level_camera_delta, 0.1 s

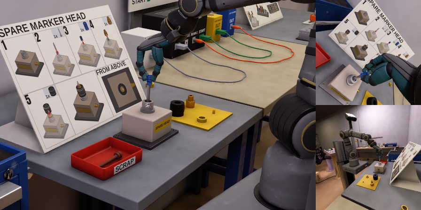R -1 380 1191, 0 100 0, -84 0 54, 7, tips 13 28 104, 21 47 106, 5 49 105. Base. Camera 536, 2 36 93, 100 -5 0

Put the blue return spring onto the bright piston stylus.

R500524500500500500493t500505499i499497499m500497499 B500500500
